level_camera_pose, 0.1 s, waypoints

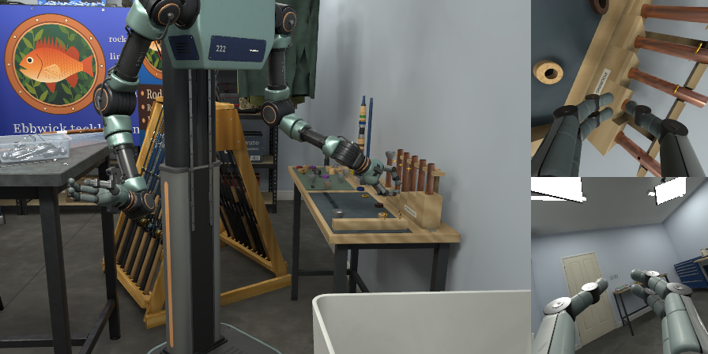R -439 270 1070, -35 -45 -82, -93 27 24, 31, tips 0 -25 145, 12 23 147, -12 23 147. L 461 383 1554, 81 53 25, 41 -81 42, 16, tips 0 17 145, 12 -16 146, -12 -16 147. Base. Camera 496, 0 22 97, 100 -1 0
R390568517465455418407527524031t500500500i500500500m500500500 L615596639581553525541419542016t500500500i500500500m500500500 B500500500

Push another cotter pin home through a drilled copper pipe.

R390568517465455418407528524031t500499500 L614598633567570524551433554016
